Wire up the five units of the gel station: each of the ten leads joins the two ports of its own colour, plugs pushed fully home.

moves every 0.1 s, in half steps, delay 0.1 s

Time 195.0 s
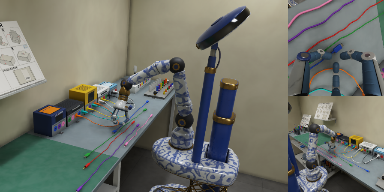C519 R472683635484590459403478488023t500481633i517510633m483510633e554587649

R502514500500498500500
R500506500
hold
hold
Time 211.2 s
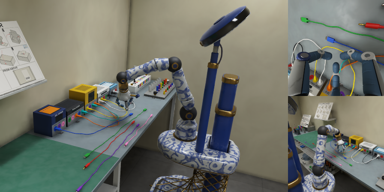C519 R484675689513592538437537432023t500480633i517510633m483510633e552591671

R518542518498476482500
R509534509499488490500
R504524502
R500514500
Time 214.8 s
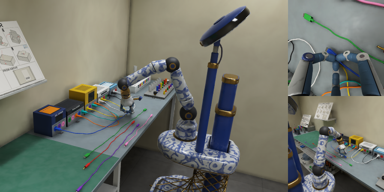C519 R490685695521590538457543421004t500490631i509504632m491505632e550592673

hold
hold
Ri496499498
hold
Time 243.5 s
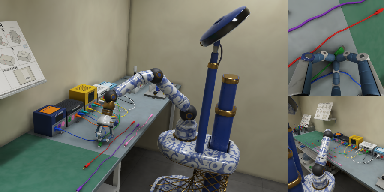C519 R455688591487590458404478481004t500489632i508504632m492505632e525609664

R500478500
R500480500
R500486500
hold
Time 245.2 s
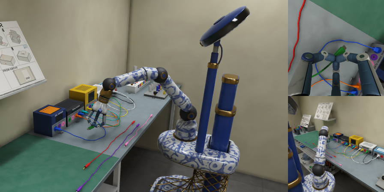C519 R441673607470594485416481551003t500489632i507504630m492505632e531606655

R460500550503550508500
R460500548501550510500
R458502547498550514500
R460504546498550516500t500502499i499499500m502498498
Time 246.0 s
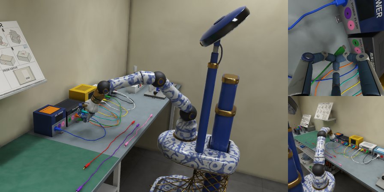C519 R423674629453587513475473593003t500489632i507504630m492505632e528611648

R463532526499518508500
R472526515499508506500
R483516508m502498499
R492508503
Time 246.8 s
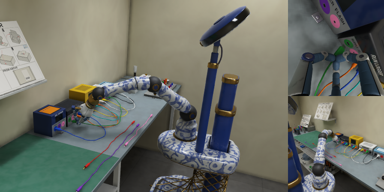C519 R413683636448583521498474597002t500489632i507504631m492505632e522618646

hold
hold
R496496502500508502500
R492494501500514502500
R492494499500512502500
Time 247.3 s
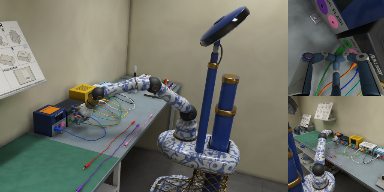C519 R412682637448582523502474597002t500489632i507504631m492505632e522618645

R494496501502508502500
R494496503
R492500503
R491500505
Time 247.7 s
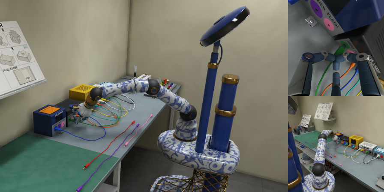C519 R410681637449582526507474596002t500489632i507504631m492505632e520621643

R494500503
hold
R496500502
hold
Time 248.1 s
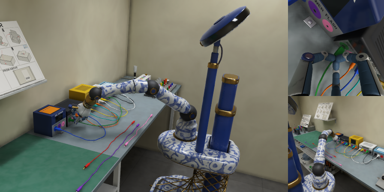C519 R409681637449582526507474596002t500489632i507503630m492505632e519623644

Rm503498498
Ri499500500
Rt500503499
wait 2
R492498503500500504500
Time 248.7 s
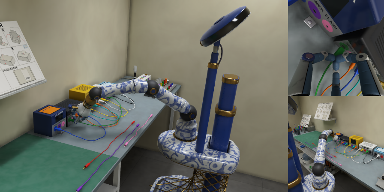C519 R409682637449582526507474596002t500489632i506503630m492505633e519623644

R487498507
R489500507502500504500
hold
hold
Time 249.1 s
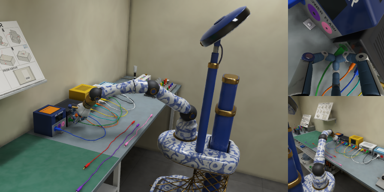C519 R408681637447580526507473596002t500489632i506503630m492505632e519623643

R493500507500502500500
hold
hold
R487500509t500505497i497498498m506496495
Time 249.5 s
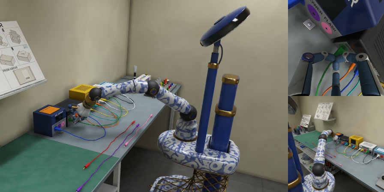C519 R408681637447581526508474596002t500489632i506503630m492505632e519623643

R480502512t500512492i488493490m515491487
R478504514t500519485i480489480m523487476
R478500514t500522482i478487476m526485470
R478500514
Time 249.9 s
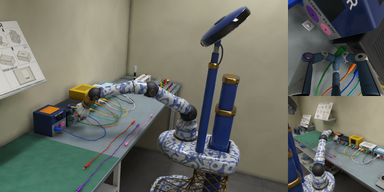C519 R407681637447581526508473596001t500489631i505502628m492505632e518625644

Rt500521483
Ri479488478
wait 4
R478500517
R478502519
hold
R478502519
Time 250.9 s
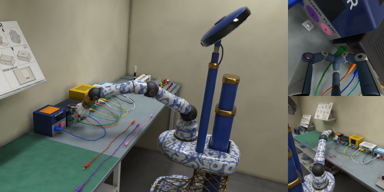C519 R407681637447581526507474596001t500490631i504502628m492505632e518625644

hold
hold
hold
R492502513t500519486i481489482m524486475
R503502510t500518487i482490484m523486477
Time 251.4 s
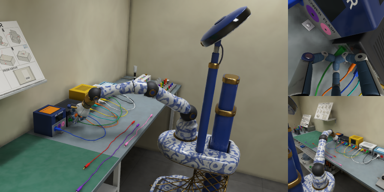C519 R407681637447581526507474596001t500490631i504502628m492505632e518625644

R505504507t500513491i487493490m517489484
Rt500504497i498500499m506496494
Rt500497500i507505503m496501499
Rt500496501i508506504m495502500
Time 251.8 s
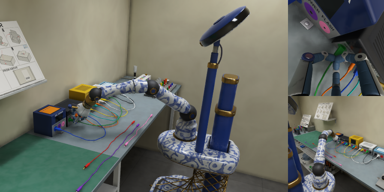C519 R408682638447580526508474596000t500489632i505502629m492505633e519622644

Rt500496501i508506504m495502501
Rt500496501i506504503
R504500498i503502501
R506498497t500498500i502501500m498502500
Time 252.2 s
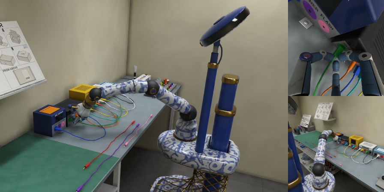C519 R408682639447580527508473596013t500485633i513508633m488507632e519623644

R508498497
R508496497t500498500i502501500m497502500
R510478497t500497500i503501500m496502500
R515460496m497501500
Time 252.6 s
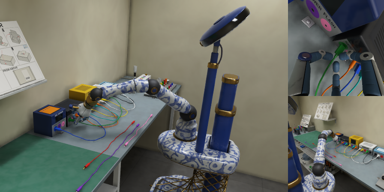C519 R410681638447580527508474596018t500483633i515509633m486509633e521621643

R527452491
R538454486e532460506
R542458485
R542464487
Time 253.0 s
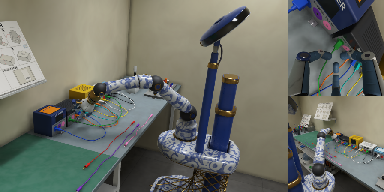C519 R415672636447580527508474596023t500480633i517510633m483510633e526614644

R532476488
R521484492
R510492497
R504496498
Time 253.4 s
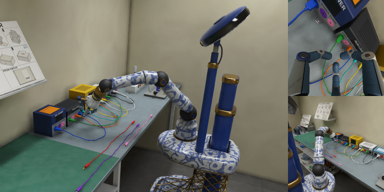C519 R422666634447580527508474596023t500480633i517510633m483510633e532608644

hold
R500498500
hold
hold
B500499500
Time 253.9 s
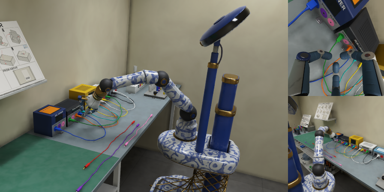C519 R423666633447580527508474596023t500480633i517510633m483510633e533608644

B500492500
B500478500
B500463500
B500452500
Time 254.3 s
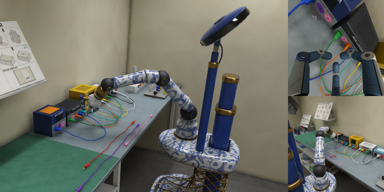C519 R425666639447580527508473596023t500480633i517510633m483510633e534608648

B500447500
B500447500
B500453500
B500463500
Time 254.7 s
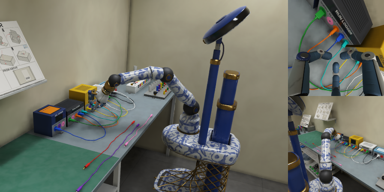C519 R432666659447580527508474596023t500480633i517510633m483510633e542608669

B500476500
hold
hold
hold
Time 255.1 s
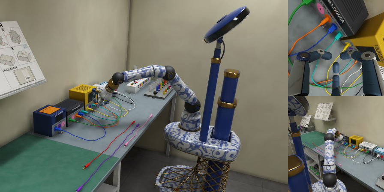C519 R436666669447580527508474596023t500480633i517510633m483510633e546608680

hold
hold
hold
R512506499496508498500
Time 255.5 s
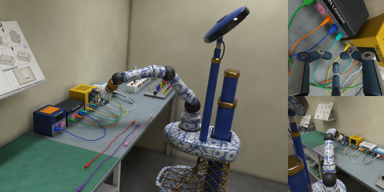C519 R436666669447580527508474596023t500480633i517510633m483510633e545608680

R525514497493518495500
R539520495489528493500
R551524494485536490500
R563518493485544490500
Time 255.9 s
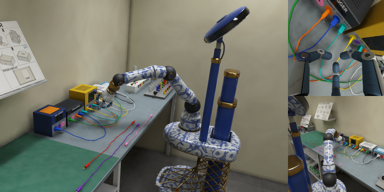C519 R442669668455584529523480595023t500480633i517510633m483510633e546608679

R576512491485552488500
R582506490485556488500
R584502490489556489500
R586500490493556489500
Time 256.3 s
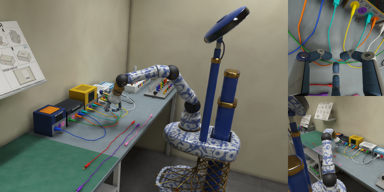C519 R460672666473590533557487581023t500480633i517510633m483510633e551605676

R584500490495558489500
R576502491499554490500e515500478
R567508494501550490500e527514445
R565518494503548490500e537534408
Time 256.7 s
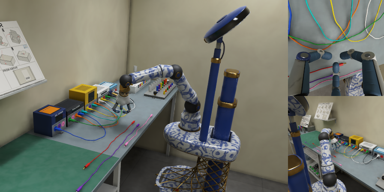C519 R478672664494593537584485551023t500480633i517510633m483510633e556603673

R565526492507550491500e540558388
R559532491509546493500e533572391
R543540493508536497500e522570416
R525542497506522499500e511558443
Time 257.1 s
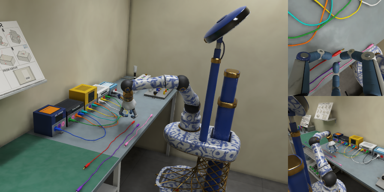C519 R491678663511591540595479521023t500480633i517510633m483510633e564614652

R510534499502510498500e502540466
R504522500e498524482
R502512500e499514490
R500504500e499512492
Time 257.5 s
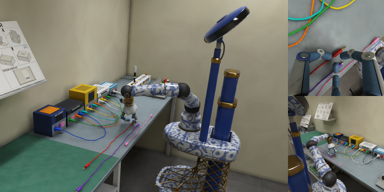C519 R494685662515590541597478511023t500480633i517510633m483510633e566623643

hold
hold
hold
R503508504
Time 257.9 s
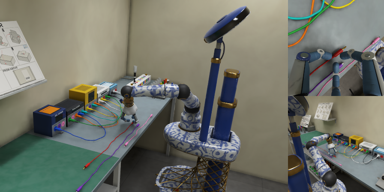C519 R494685662515590541597478511023t500480633i517510633m483510633e566625642

R505516505e503512488
R505518505500500498500e504522484
R504518502e501520488
R502514502
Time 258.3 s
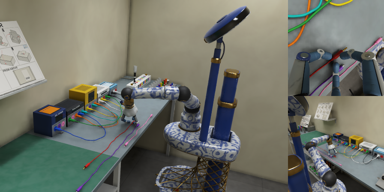C519 R495689663516590541597478511023t500480633i517510633m483510633e566627640

R500510500
R500506500
hold
Rt500503501i497499500m502499501
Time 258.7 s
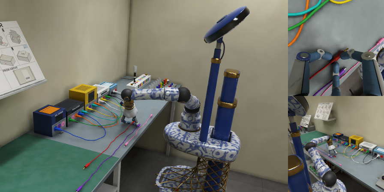C519 R495690663516590541597478511023t500481632i517510633m483510632e566629639

Rt500505501i495498500m504498501
hold
Rt500504500i495497500m505497500
Rt500504500m505497500
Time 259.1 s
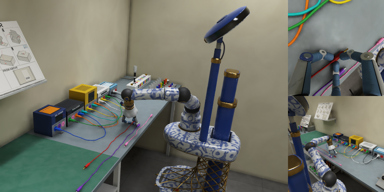C519 R495690663516590541597478511017t500485633i516510633m486508633e566629639

Rt500504500i496497500m505497499
Rt500503500i496497500m501499499
Rt500499500m500500499
Rt500499499i497498501
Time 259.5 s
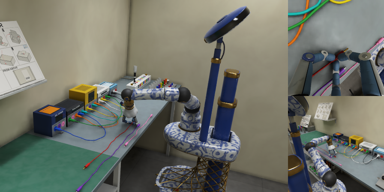C519 R495690663516590541597478511009t500489633i512507631m489506634e566629639

Rt500502499i501500501m503498498
Rt500504498i499499500m505497497
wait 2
R500498500i499500501
R500492500
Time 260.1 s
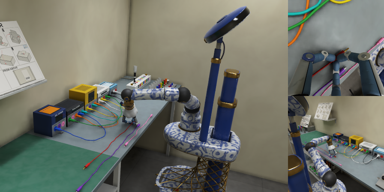C519 R495690663516590541597478511006t500489632i510505629m490506633e566629639

R500486502i500500501m503498498
R500482500t500502499i501500501m502498498
R500480500
R500478500
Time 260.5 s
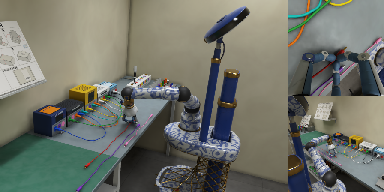C519 R495687663516590541597478511005t500490632i510505631m491506633e566628640

R500478500
R500480500
R500488502
R500494502
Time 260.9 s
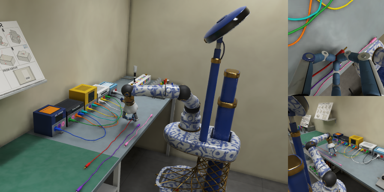C519 R495683663516590541597478511006t500490632i510505631m491506632e566626641

hold
hold
hold
R499482506498494502500i499500500m501498499
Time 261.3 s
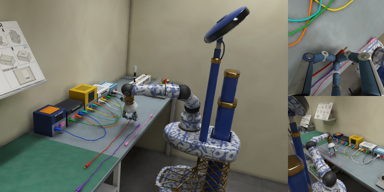C519 R495682663516590541597478511006t500490632i510505631m491506632e566626641

R498462516494484503500
R495458546489476505500
R489466577487470505500
R485480595487466507500
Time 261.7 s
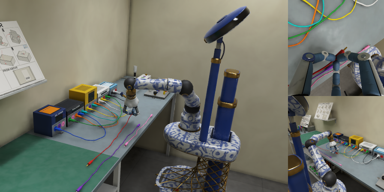C519 R494675670508593537595481526005t500490632i510506631m491506633e569619644

R484490601489466507500t500502498i499500499
R484496603491466509500m502497499
R484498603491466509500t500503498i498499499
R486498601493466509500i499499500
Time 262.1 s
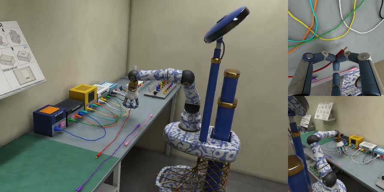C519 R490673693495596529585489551005t500490632i509506630m491506633e572607655

R484498603495464511500m504497497
R484498603494464513500
R484498603496466514500
R484498603498466514500
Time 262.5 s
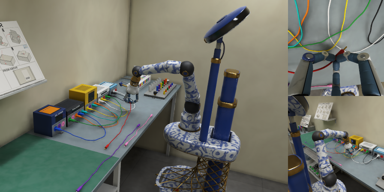C519 R486673715481596520569499572004t500490632i508505630m491506633e572596671

R484498603498466514500
R481498605500466514500
R481498605500466514500
R484498603502468516500
